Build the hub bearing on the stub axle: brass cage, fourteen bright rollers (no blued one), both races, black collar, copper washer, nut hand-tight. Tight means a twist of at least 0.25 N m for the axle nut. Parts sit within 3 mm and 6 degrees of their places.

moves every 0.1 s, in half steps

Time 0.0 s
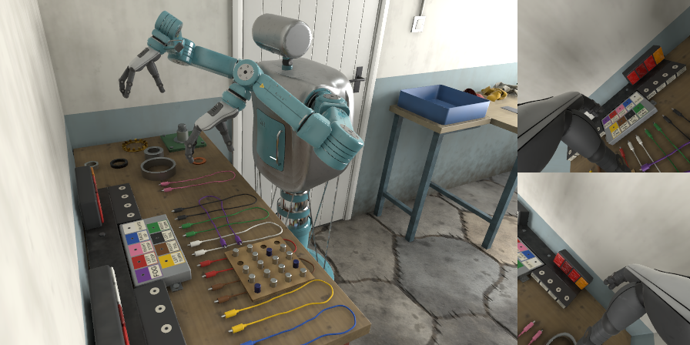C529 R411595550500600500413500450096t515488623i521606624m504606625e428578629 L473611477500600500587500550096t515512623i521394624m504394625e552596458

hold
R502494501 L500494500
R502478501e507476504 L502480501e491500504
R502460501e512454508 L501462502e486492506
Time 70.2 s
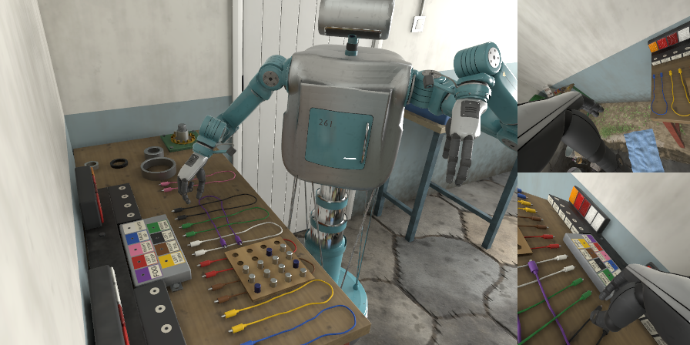C529 R457662495504600495430500428012t515528624i515567625m506544574e471640584 L605591428500600500530500595096t515512623i521394624m504394625e668587467

R558510404496482499500
R559512407496484499500
R561512407496486499500
R563510408498488499500
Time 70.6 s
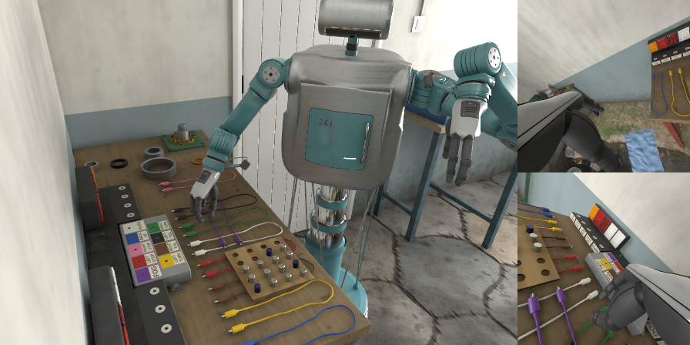C529 R469664475505600494439498421012t515528624i515567625m506544574e474644565 L605591428500600500530500595096t515512623i521394624m504394625e668587467

R565510408498490501500
R567510411498492501500
R567510411498492499500
R568510413498494499500
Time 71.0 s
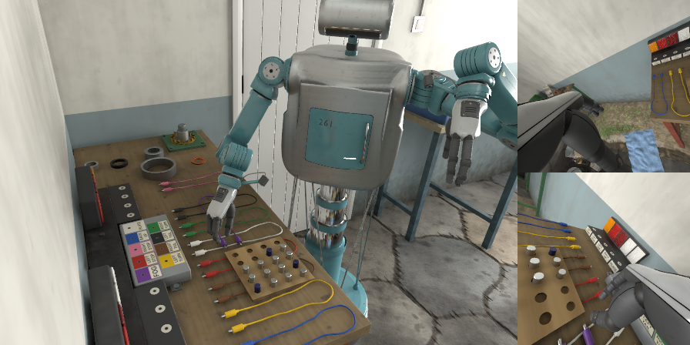C529 R481666458505600494444498417012t515528624i515567625m506544574e482645547 L605591428500600500530500595096t515512623i521394624m504394625e668587467

R564512420498496499500
R557512431
R543510450
R525508470
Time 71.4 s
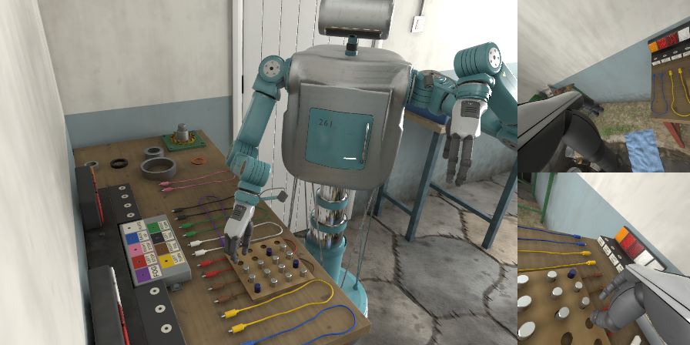C529 R495669441506600493446498416012t515528624i515567625m506544574e492643533 L605591427500600500530500595096t515512623i521394624m504394625e668587467

R510506486
R503504497
hold
hold
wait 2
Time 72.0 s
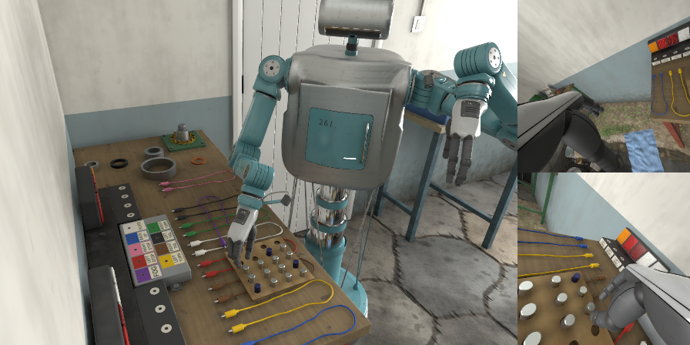C529 R497670439506600493446497416012t515528624i515567625m506544574e493643532 L605591428500600500530500595096t515512623i521394624m504394625e668587467

hold
R503510497
R505520495e498500499
R507526496e494500500
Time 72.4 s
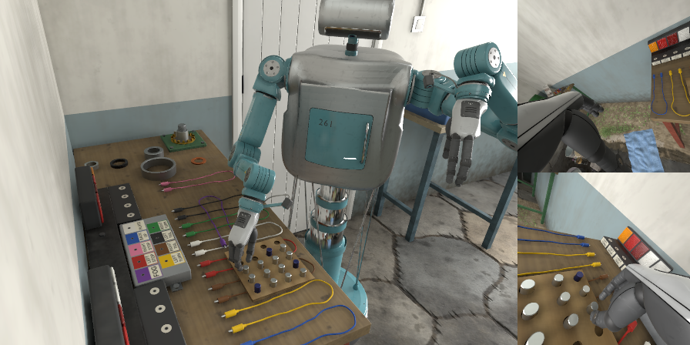C529 R497672438506600493446497416012t515528624i515567625m506544574e493643532 L605591428500600500530500595096t515512623i521394624m504394625e668587467

R505524497e493500502
R502516499
hold
hold
Rt500502500i500497500
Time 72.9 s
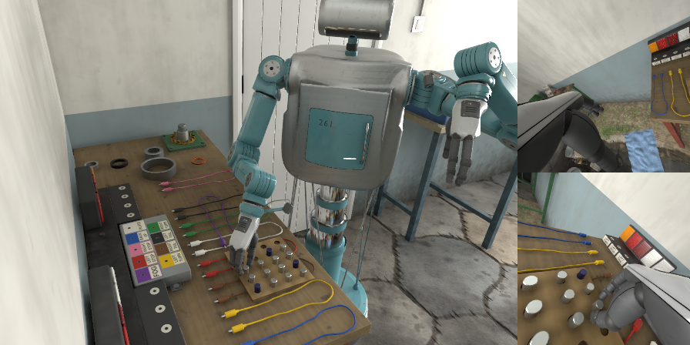C529 R498675438506600493446497416012t515528624i515567625m506544574e492643532 L605591428500600500530500595096t515512623i521394624m504394625e668587467

Rt500504500i500495500
Ri500495500
Rt500503501i500496500
Rt501500500
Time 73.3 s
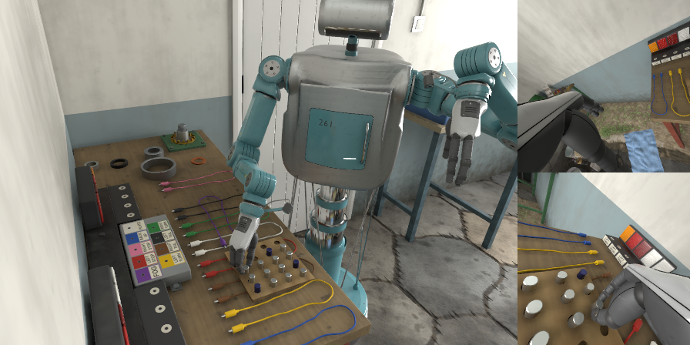C529 R498675438506600493446497416006t515531624i515562626m506544574e492643532 L605591428500600500530500595096t515512623i521394624m504394625e668587467

Rt501505499i501493498m500500499
Rt500502499i500498499m499500500
Rt500506498i501494498m500500499
Rt501511497i502490497m500500497
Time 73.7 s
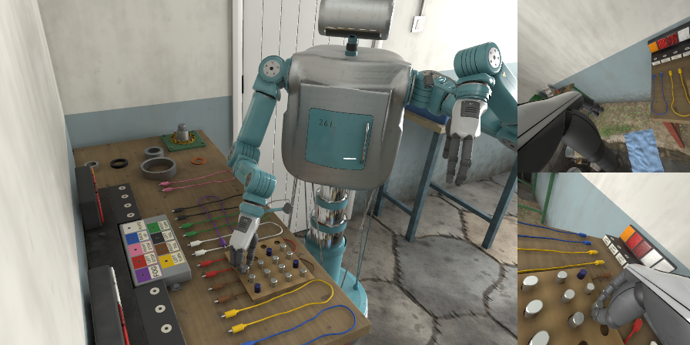C529 R498675438506600493446497416004t515533624i516560625m506544574e492643532 L605591428500600500530500595096t515512623i521394624m504394625e668587467

Rt501513496i502488496
R500498500m500500497
R500488500m500500497
R495478503m500500497
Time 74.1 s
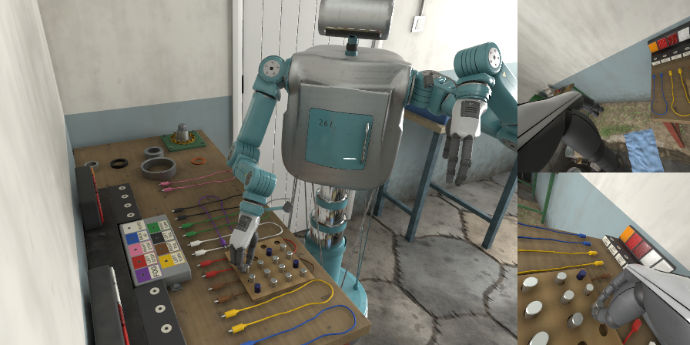C529 R498674438506600493446497416003t515533624i516559625m506544570e492643532 L605591427500600500530500595096t515512623i521394624m504394625e668587467

R478474519m500500497
R460478539
R442480559m500500497
R430482574500502500500
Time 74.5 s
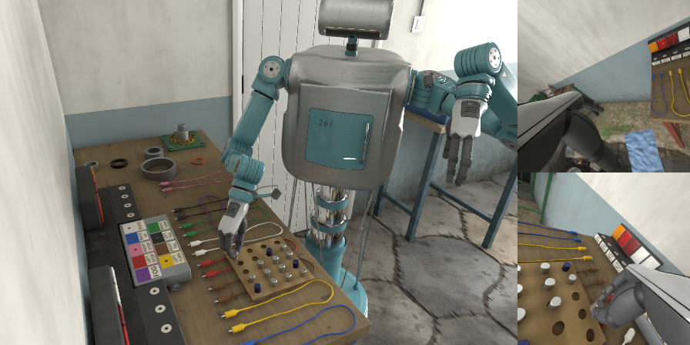C529 R490669445506600493446497416003t515533624i516559625m506544567e486643538 L605591427500600500530500595096t515512623i521394624m504394625e668587467

R423482582500504500500
R424484585500506500500m500500497e444494580
R426484585502508501500
R428484586502508501500
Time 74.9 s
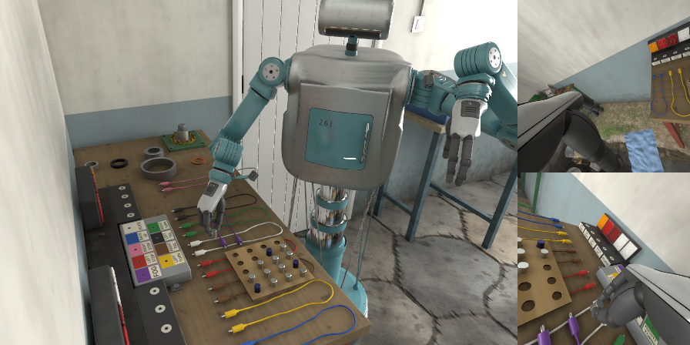C529 R474666463505600492443497418003t515533624i516559625m507544564e475643556 L605591428500600500530500595096t515512623i521394624m504394625e668587467

R432484589500510500500
R433484589500512500500
R435484592502514501500
R437482592502514501500
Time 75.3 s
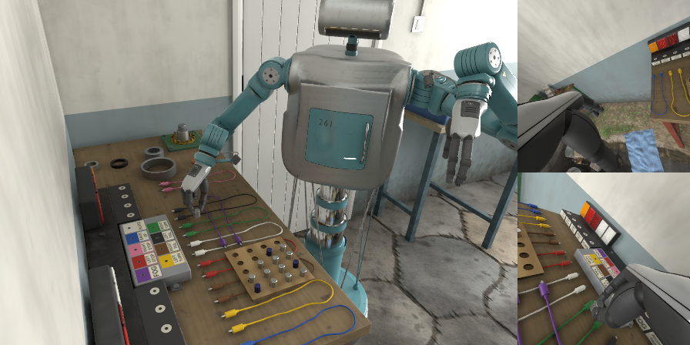C529 R458662485504600492435497424003t515533624i516559625m507544563e468639575 L605591428500600500530500595096t515512623i521394624m504394625e668587467

R441482593500516500500
R442484596501518498500
R443484598502520499500
R446482597502522501500
